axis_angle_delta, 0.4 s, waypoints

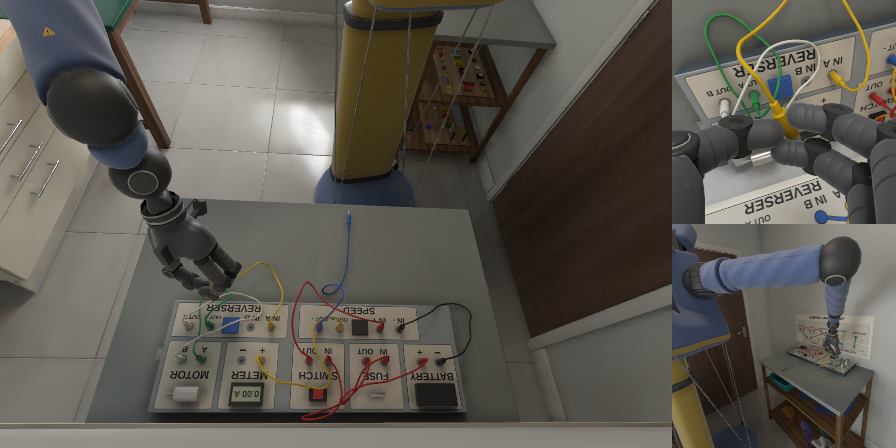R 701 -623 159, 34 13 -93, 39 88 27, 0, tips 0 -11 159, 15 11 161, -15 0 158. Base. Camera 961 -482 793, -49 17 -86, 21 97 8

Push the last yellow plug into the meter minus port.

position: 2.2 0.2 -0.1; rotation: 0.48 0.00 -0.88 28.7; thumb: 0.0 0.7 -0.4; index: 0.0 -1.3 -0.8; middle: 0.0 -0.3 -0.2
base: 0.0 0.0 0.0
